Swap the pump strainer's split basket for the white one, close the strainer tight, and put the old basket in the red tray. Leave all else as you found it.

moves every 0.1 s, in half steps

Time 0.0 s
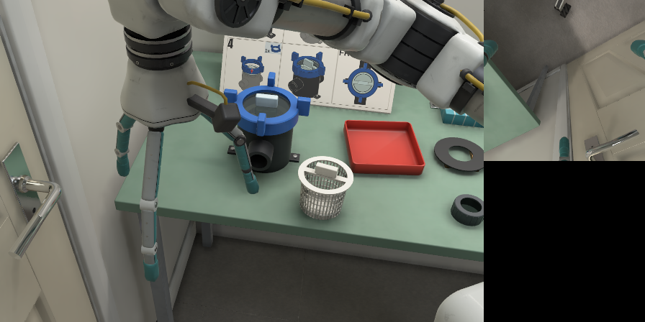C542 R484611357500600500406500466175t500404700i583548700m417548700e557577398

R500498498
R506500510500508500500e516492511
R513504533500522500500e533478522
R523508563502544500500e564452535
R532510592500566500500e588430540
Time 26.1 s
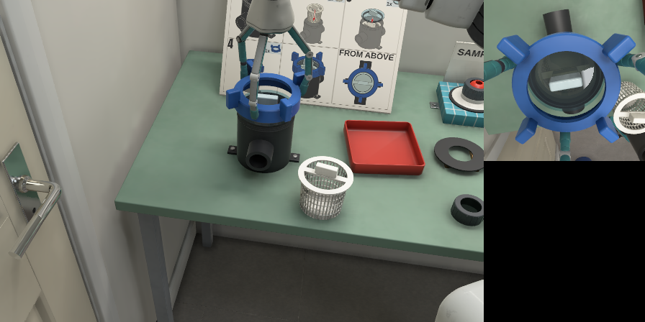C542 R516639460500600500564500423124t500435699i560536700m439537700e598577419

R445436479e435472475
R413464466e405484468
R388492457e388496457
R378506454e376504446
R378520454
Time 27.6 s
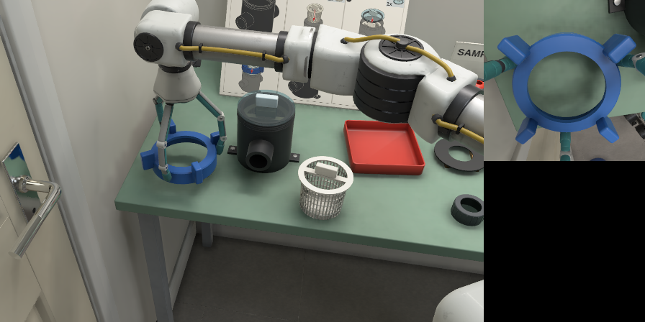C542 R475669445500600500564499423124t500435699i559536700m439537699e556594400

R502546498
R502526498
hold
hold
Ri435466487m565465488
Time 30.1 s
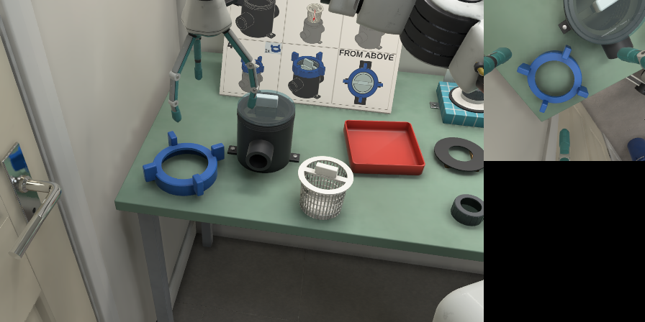C542 R491636451500600501526501404146t500421700i569540700m431540699e574575409

R617492533498562500500
R615494533498558500500e606494539
R597494528498546500500e589494526
R573496519500534498500
R542498510500520498500
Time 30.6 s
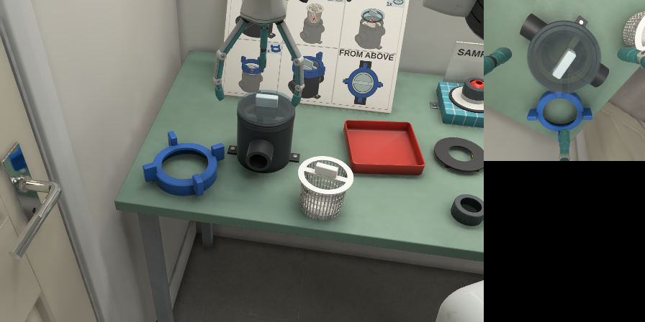C542 R514635458499600500488500401146t500421700i569540700m431540699e597573417

hold
hold
hold
hold
R498518496t500504500i496497500m505497500
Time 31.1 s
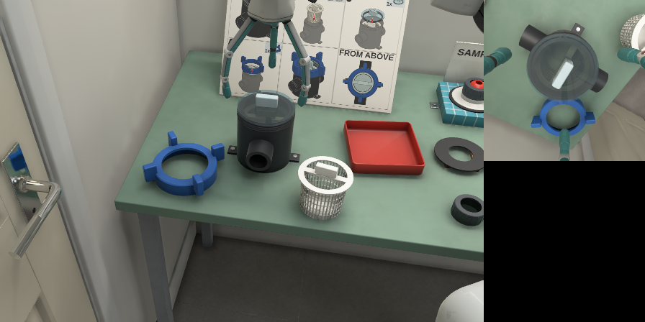C542 R516635459500600500483500401146t500421700i569540700m431540699e598573418

R500538496500498500500t500510500i491494500m510494500
R500550496t500511500i490494500m511494500
R500544498t500511500i490494500m511494500
R500526498t500511500i490494500m511494500
Rt500511500i490494500m511493500
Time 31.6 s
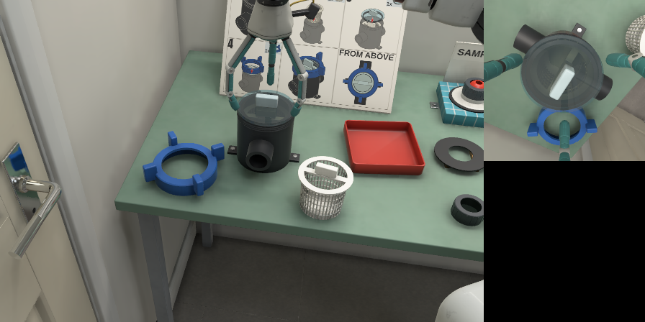C542 R516643459500600500484500401112t500437700i554531700m447531699e600577419

R498502498t500511500i490494500m511493500
Rt500511500i490494500m511493500
Rt500511500i490494500m511494500
Rt500512500i490494500m510494500
Rt500512500i489494500m510494500
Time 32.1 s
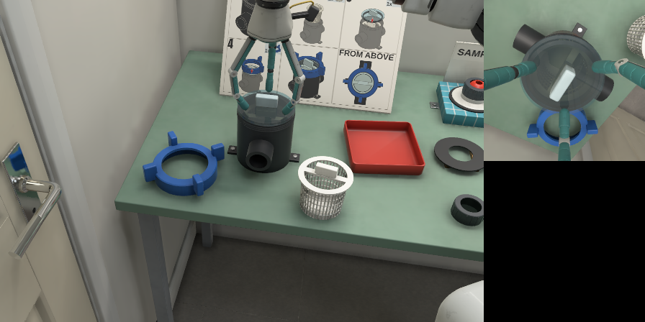C542 R516644459500600500484500401074t500456700i538522700m464521699e600578419

Rt500512500i489494500m510494500
Rt500513500i489494500m510494500
Rt500513500i489494500m509495500
Rt500507498i492495498m508496498
Rt500521493i474485491m526485491
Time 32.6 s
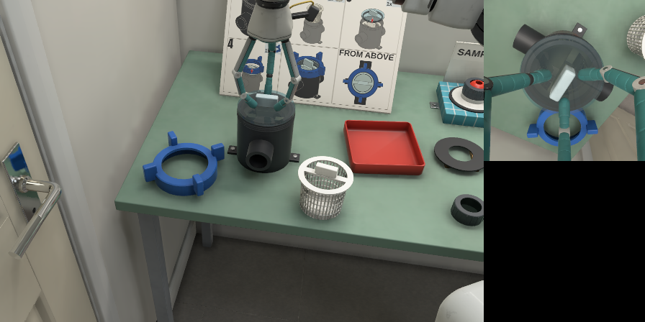C542 R516644459500600500484500401036t500476699i522512699m479512699e600578419

Rt500504500i497499500m502499500
Rt500505502i499499503m501499503
Rt500493503i504501504m490504504
R500498496i498498501
Ri496497500
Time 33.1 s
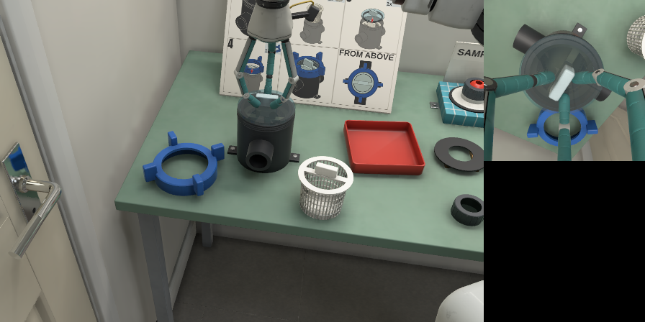C542 R516644459500600500484500401026t500478700i514508700m483510699e600578419

Rt500513496i488493495m514492495
Rt500524493i478487490m526485490
Rt500527490i473484485m530482486
Ri480484489m519486491
Rt500524491i480483489m518485491
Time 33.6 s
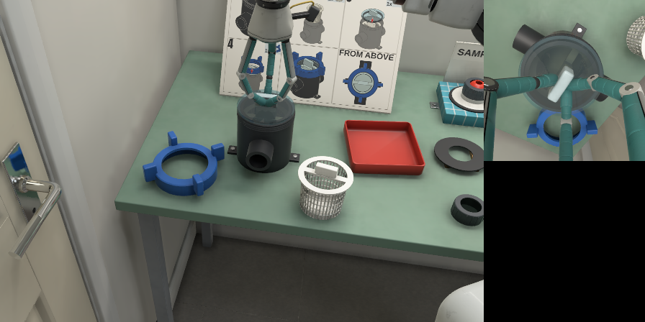C542 R516644459500600500484500401007t500485698i504506696m495506696e600578419

R498496498i481482489m517484491
R498492498
R498480496
R500462496e492482496
R512452509t500523492i482481489m517483491e500476494
R533452532
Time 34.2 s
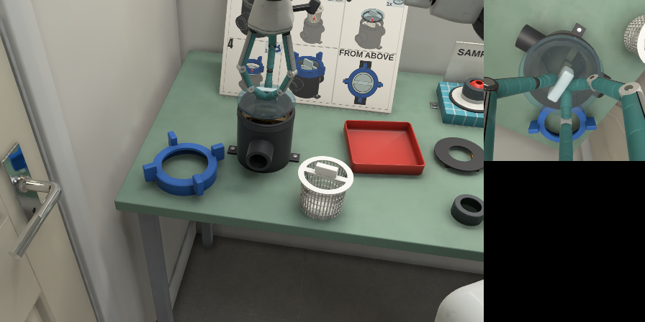C542 R516639459500600500484500401007t500485698i504506696m495506696e600575418

R557464557
R577482576i483481489m516483490
R586498586
R590510588t500524491i484480490m515482491e524514507
R588522586e520518507
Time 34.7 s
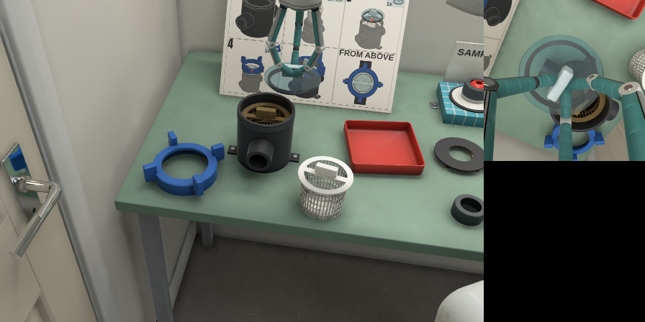C542 R532636475500600500484500401007t500484698i504505696m495505696e606575419

R582538580e514528509
R567562565e512538509
R542588542
R519604519
R506614504i485480490m514482492
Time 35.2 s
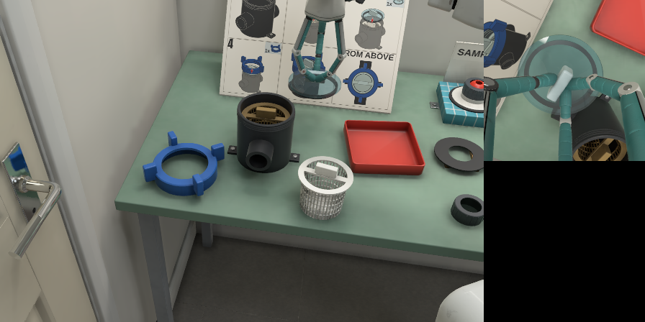C542 R545651488500600500484499401007t500484698i504505697m495505696e609583421

R502608500
R500598496e500550504
R498576496e496538502
R498556496i486480490m513482491e492528502
R498536496
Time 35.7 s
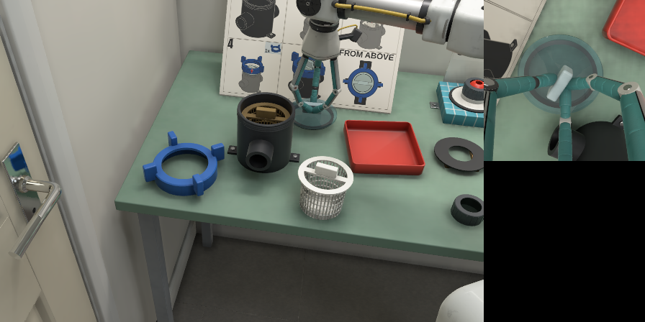C542 R545671488500600500484500401007t500484698i504505697m495504696e610593422

hold
Rt500525490i487479490m512482491
R500498496
Rm511482492
hold
Rt500520494i488488494m509489495
Rt500507498i497495498m503496498
R500496498t500499500i501500500m499500500
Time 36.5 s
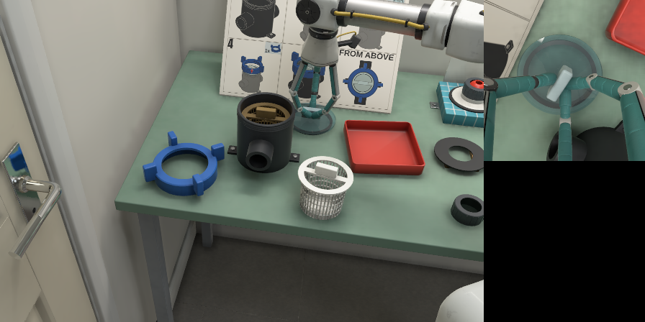C542 R545673488500600500484500401008t500482698i505505697m494505696e611594422

Rt500499500i501500500m499500500
R500494496t500498500i502500500m499500500
Rt500498500i502500500m498501500
R498490496t500495500i507503500m492503501
R498474498t500494500i512506501m489505501
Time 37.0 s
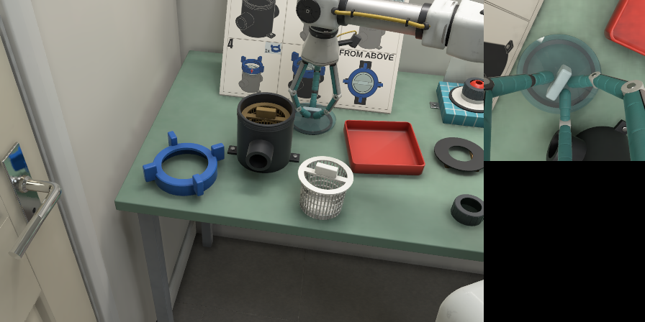C542 R545673488500600500484500401020t500477699i510507697m489507697e611594422

R498452496t500496501i511505502m490505502
R496422494t500499501i507503502m494503502
R493398488t500502500i503501501
R481386477t500503500m498501501e484446493
R464388460t500502500e480444491
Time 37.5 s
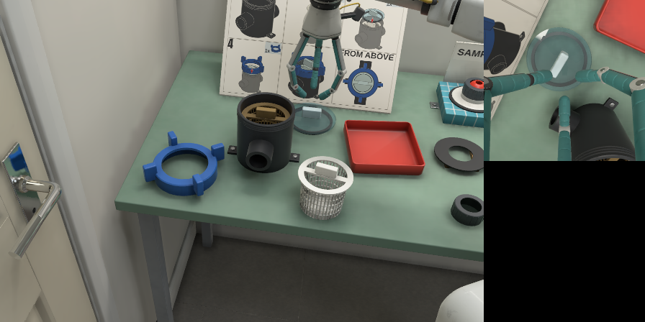C542 R543655486500600500484500401033t500476699i520511699m480512699e611586422

R445406441i501500500e474452491
R431428427e474464491
R424452418e470476493
R420468416e466482492
R416480414e460488492
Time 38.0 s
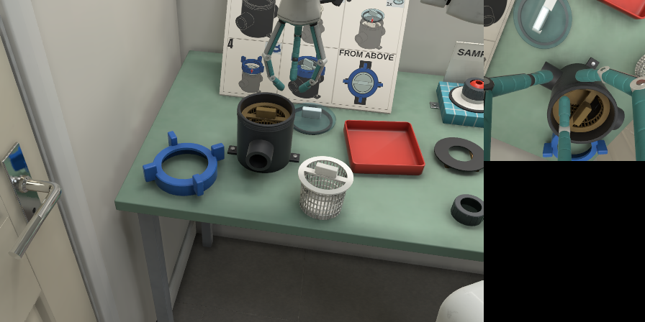C542 R528642471500600501484501401034t500477699i520511699m480512700e606578420

R418486416500502500500e458492492
R431496427e462498494
R449504444
R469506467
R487504483
